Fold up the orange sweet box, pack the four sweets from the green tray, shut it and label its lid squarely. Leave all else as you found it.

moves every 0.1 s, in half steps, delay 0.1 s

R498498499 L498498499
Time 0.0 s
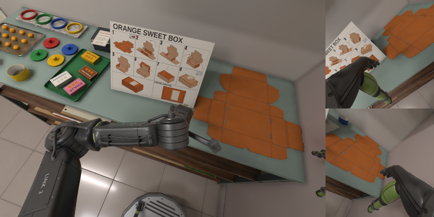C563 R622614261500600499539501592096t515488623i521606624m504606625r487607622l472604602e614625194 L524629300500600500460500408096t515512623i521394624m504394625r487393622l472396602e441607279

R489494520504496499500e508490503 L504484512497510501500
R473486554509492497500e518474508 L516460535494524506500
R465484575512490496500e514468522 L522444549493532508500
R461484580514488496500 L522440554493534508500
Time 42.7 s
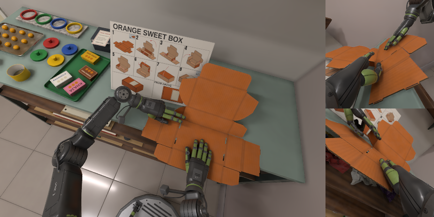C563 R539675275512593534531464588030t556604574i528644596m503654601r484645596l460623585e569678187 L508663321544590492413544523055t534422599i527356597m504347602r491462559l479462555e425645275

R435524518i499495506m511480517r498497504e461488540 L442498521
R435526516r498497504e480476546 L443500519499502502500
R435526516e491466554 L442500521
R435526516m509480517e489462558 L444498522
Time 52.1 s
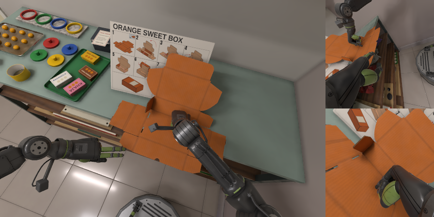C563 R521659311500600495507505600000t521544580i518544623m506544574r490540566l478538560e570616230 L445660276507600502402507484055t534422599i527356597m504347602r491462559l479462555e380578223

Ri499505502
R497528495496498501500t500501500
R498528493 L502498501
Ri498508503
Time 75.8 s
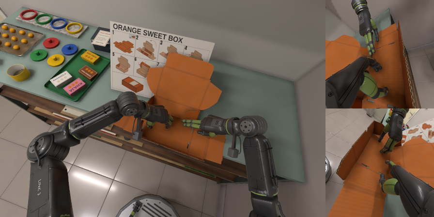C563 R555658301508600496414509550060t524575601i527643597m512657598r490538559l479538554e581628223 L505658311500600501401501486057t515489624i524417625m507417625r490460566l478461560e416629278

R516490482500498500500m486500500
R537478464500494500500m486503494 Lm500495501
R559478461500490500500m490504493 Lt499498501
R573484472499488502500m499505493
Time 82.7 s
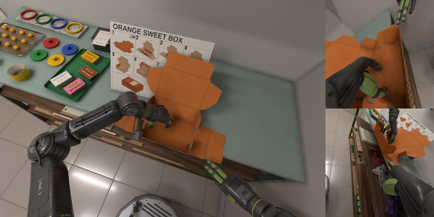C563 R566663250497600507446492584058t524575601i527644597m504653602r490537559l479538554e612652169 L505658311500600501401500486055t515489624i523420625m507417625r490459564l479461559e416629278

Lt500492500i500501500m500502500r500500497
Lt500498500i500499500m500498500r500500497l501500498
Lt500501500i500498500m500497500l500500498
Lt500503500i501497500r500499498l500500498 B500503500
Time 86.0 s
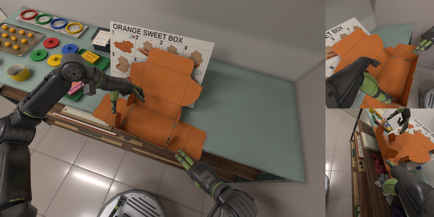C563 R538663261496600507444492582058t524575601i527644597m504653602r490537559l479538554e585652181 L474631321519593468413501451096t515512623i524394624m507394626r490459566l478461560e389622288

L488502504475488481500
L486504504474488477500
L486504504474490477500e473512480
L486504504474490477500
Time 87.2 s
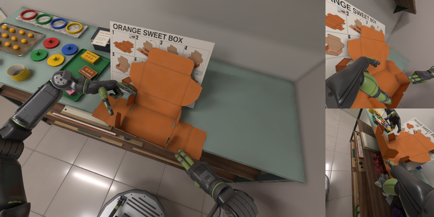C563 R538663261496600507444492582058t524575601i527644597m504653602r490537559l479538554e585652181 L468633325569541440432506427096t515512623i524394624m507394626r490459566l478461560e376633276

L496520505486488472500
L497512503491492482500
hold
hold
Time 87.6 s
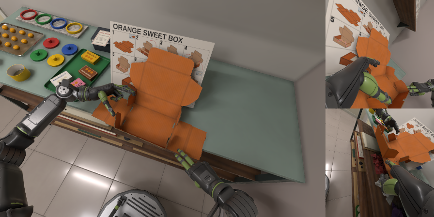C563 R538663261496600507444492582058t524575601i527644597m504653602r490537559l479538554e585652181 L467637327580521443441510420096t515512623i524394624m507394626r490459566l478461560e375639272

hold
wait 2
L502496494
L501494492
hold
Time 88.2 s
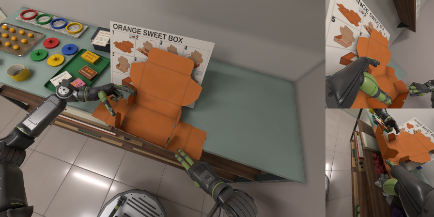C563 R538663261496600507444492582058t524575601i527644597m504653602r490537559l479538554e585652181 L468637327580521443440510420096t515512623i524394624m507394626r490459566l478461560e375639272

L499496496
hold
hold
hold
Lt500504499i498490496m497488498r500502494l501501495
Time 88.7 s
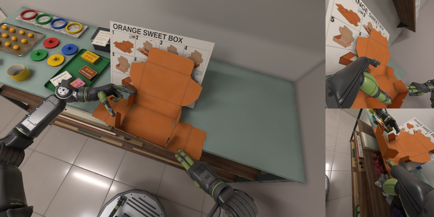C563 R538663261496600507444492582058t524575601i527644597m504653602r490537559l479538554e585652181 L467636326580521443440510420096t515512623i524394624m507394626r490459566l478461560e374639272

Lt501513495i499491496m497483495
Lt502518491i500493496m498483494r500503494
Li502493496m500487495
Lt501508495i502491495m500492497
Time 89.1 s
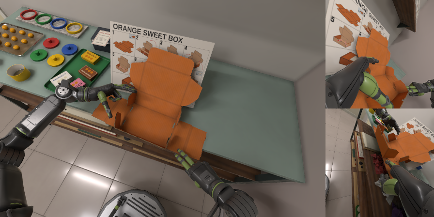C563 R538663261496600507444492582058t524575601i527644597m504653602r490537559l479538554e585652181 L467636326580521443440510420096t516527617i523386620m504376621r490462560l479462555e374639272

Li501488493m500494498
Li501490493m500495498
Li501492494
Li501492493
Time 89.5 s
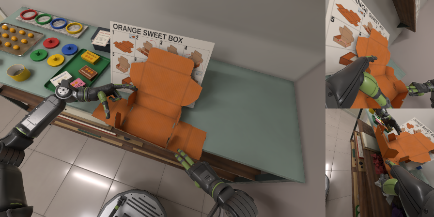C563 R538663261496600507444492582058t524575601i527644597m504653602r490537559l479538554e585652181 L467636326580521443440510420096t517531614i525372612m504368618r490463559l479462554e374639272

Li501491491
Li501491491
Li501490490
L501500496
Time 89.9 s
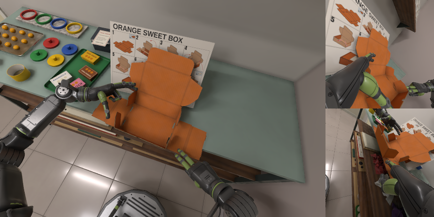C563 R538663261496600507444492582058t524575601i527644597m504653602r490537559l479538554e585652181 L467636326580521443440510420096t517531614i526361602m504367617r490463559l479462555e374639272

L505522497501500496500
L508542496502502494500e519540494
L506540496502502494500e520544490
L502530494500500494500e515536488
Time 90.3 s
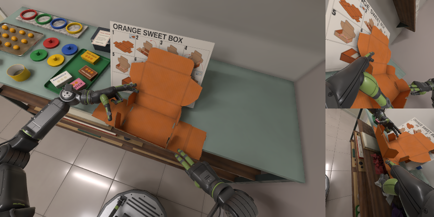C563 R538663261496600507444492582058t524575601i527644597m504653602r490537559l479538554e585652181 L468643326580519443440513421096t517531614i527356597m504367617r490463559l479462554e376643271

L498514487500500494500e504524487
L495506477497502495500m497502502e496518482
L494502473497502497500m493505504e492516478
L495504471497500497500m490508505e491516478
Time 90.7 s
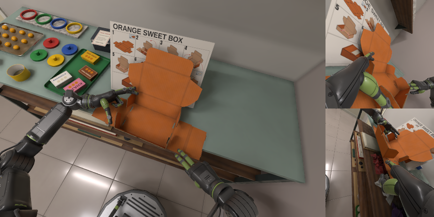C563 R538663261496600507444492582058t524575601i527644597m504653602r490537559l479538554e585652181 L467645323581515443441516421096t517531614i527356597m508364616r490463559l479462554e377649268

L496508469497500497500m488510506e489516475
L495512471496500499500m489509505e490516473
L497516476496498499500m489507503e493516477
L501518484496494501500m489501499e494518475
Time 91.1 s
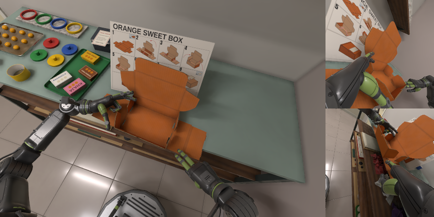C563 R538663261496600507444492582058t524575601i527644597m504653602r490537559l479538554e585652181 L466645318582513444442519420096t517531614i527356597m504372621r490463559l479462554e375653262

L508520488495488503500m489494495e490514473
L513520492495484503500m488489491
L509518497493488502500m488488490
Lm487488490
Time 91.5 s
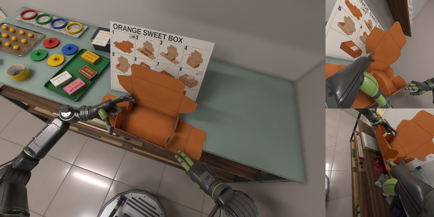C563 R538663260496600507444492582058t524575601i527644597m504653602r490537559l479538554e585652181 L468647315587512452450522416096t517531614i527356597m505365616r490463559l479462554e374657257

Lm487494495
Lm488504504
Lm488509507
L502512501490500505500
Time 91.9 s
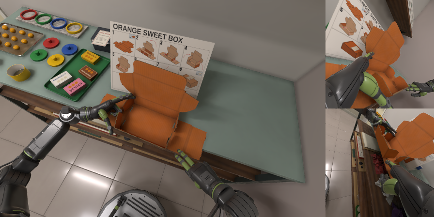C563 R538663260496600507444492582058t524575601i527644597m504653602r490537559l479538554e585652181 L468647316587512453451522415096t517531614i527356597m505357611r490463559l479462554e374657256

hold
hold
L504512501
Lt499495503
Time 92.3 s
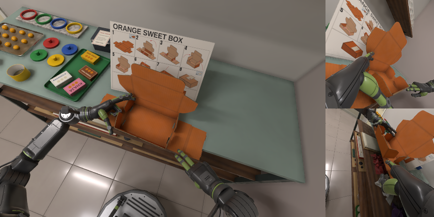C563 R538663260496600507444492582058t524575601i527644597m504653602r490537559l479538554e585652181 L467647315588513453452522415096t517531614i527356597m505361614r490463559l479462554e373657256

Lt499485508
Lt498481509
hold
hold
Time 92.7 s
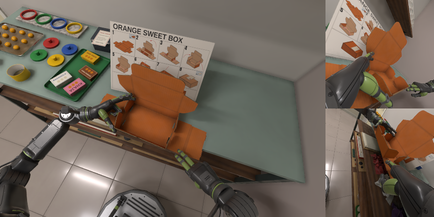C563 R538663260496600507444492582058t524575601i527644597m504653602r490537559l479538554e585652181 L468647316588513453452522415096t515517621i527356597m505362614r490463559l479462554e373657256

Lt499491503
Lt499492502
hold
Lt499499500m487502501
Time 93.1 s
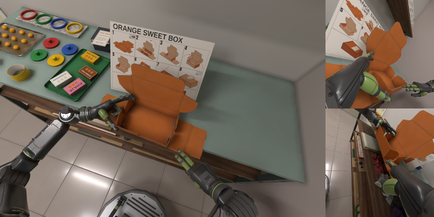C563 R538663260496600507444492582058t524575601i527644597m504653602r490537559l479538554e585652181 L467647315587513453451521415096t515508624i527356597m505362614r490463559l479462554e373657256

Lt499502499
Lm487501500
Lt500497501m488503501
Lt501496501
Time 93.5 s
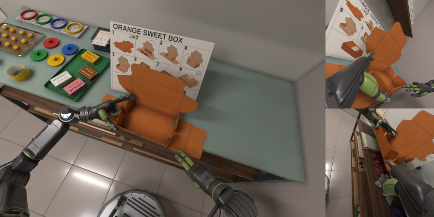C563 R538663260496600507444492582058t524575601i527644597m504653602r490537559l479538554e585652181 L468647315587513453452521415096t514509624i527356597m505361614r490463559l479462554e373657256

hold
R508504488501506503500 Lt501498501m487502501
R523512457505520504500 L505512504t501500500
R529516444509526505500 L505514504
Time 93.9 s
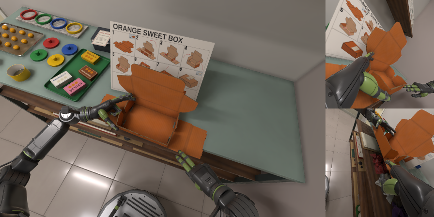C563 R539663258496600508447491584058t524575601i527644597m504653602r490537559l479538554e585653179 L467647316587513453452522415096t515507624i527356597m506361615r490463559l479462554e373657256

R521518456508520507500 L506514502t500499500
R512522477509514505500 L505514504
R507534492513510506500 L504514508
R505546497516510508500 L504516508
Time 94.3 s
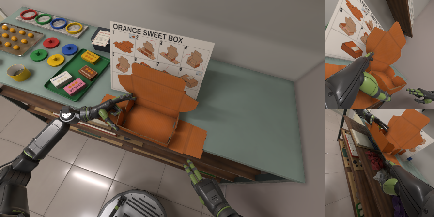C563 R543668250493598517460482590058t524575601i527644597m504653602r490537559l479538554e587653160 L468647316587513453451522415096t515508624i527356597m506361615r490463559l479462554e374657256

R505554497520510509500
R504548501519508506500
R504534508513504504500
R504518520508502503500
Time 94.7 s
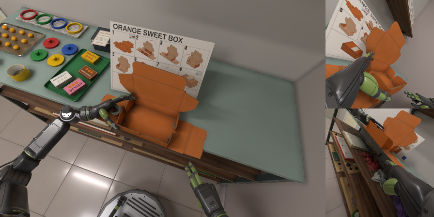C563 R543678249489595530468468589058t524575601i527644597m504653602r490537559l479538554e582656146 L468647316587513453452522415096t516508624i527356597m506361615r490463559l479462554e374657256

R504510533506502502500
R503506537
R503504537502500501500
R504500531502500501500
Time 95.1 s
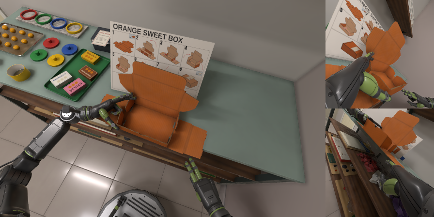C563 R544680256488593534469464588058t524575601i527644597m504653602r490537559l479538554e579660148 L468647316587513453452522415096t516508624i527356597m506361615r490463559l479462554e374657257

R504494520
R504486512499498502500
R508472507496494499500
R511456506492492497500
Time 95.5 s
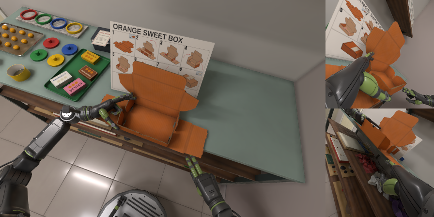C563 R544678260487593534468464587058t524575601i527644597m504653602r490537559l479538554e579661153 L468647316587513453452522415096t516507624i527356597m506361615r490463559l479462554e374657257

R513442504492490497500
R515436507491484497500m501501498
R516438514489474494500m501502498 Lt499499500
R515444520489468494500m501503497
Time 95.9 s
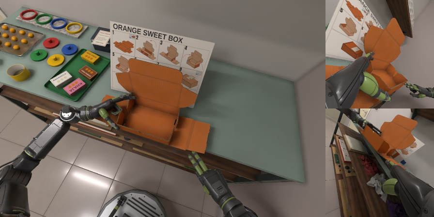C563 R547665260487596526457471586058t524575601i527644597m504652603r490537559l479538554e586654160 L468647316588513454452522415096t516507624i527356597m506360614r490463559l479462554e374657256

R512444521489468494500
R509446524489468494500m500503497
R504452531492466493500
R498458537494464494500m500501498
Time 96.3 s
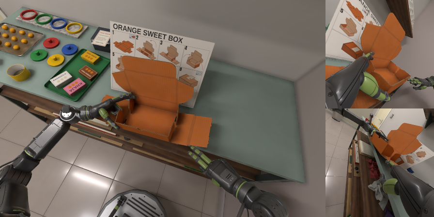C563 R550654265487598515436480574059t524575601i527644597m504655601r490537559l479538554e590647175 L468647317588513454452522415096t515507624i527356597m506359613r490463559l479462554e374657256

R496466532495470496500m500505493
R496482518m500505493
R501494504500496500500m500505493
R502498501m501504493
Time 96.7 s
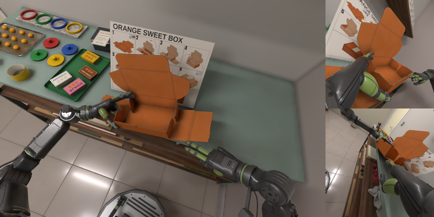C563 R549648270487599510424484562060t524575601i527644597m504657598r490537559l479538554e589642189 L468647317588513454452522415096t515507624i527356597m506358612r490463559l479462554e374657256

R502500501m501503494
R502500501500500500500m501500499 L502500501500500500500
Rm501495506
Rm501494509 Lt499497501m490506504
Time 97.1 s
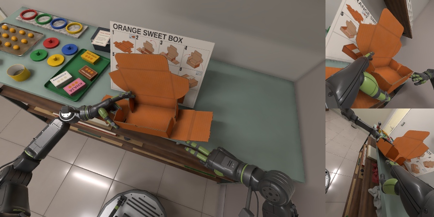C563 R549648270487599510423484562060t524575601i527644597m504657597r490537559l479538554e588642190 L467646318589513456454526415096t515507624i527356597m500359613r490463559l479462554e374658256

Rm501495507 Lt499495501m492506504
Rm500495506 Lt498495501m491507505
Rm500499502 Lm491508505
R500498500m499504496 Lt498498500m490509505
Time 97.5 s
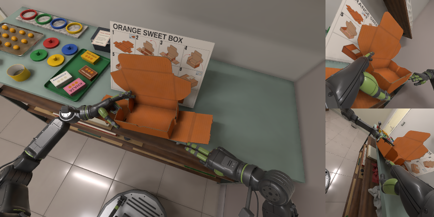C563 R549648270487599510423484562055t524575601i527644597m505648608r490537559l479538554e589642190 L467646318589513455454525415096t514505625i527356597m500360615r490463559l479462554e375658256

R500492506500494500500m499509490 L505518497485504506500
R499484515500488500500m498505493 L509530497478506508500
R498486512500490500500m499505493 L510532495480506508500t501499500
Rm499505493
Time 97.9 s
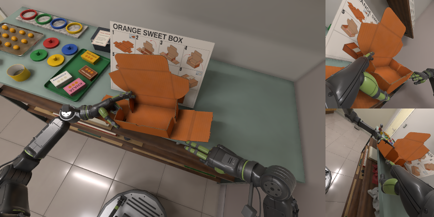C563 R549646271487599509420484558057t524575601i527644597m503652604r490537559l479538554e588641193 L468647318588512454453521415096t513505624i527356597m507359614r490463559l479462554e374657257

Rm501506492 L510526495485506506500t502498501
Rm502505492 Lt503498501
Rm503504495
Rm504502498 Lt503497500
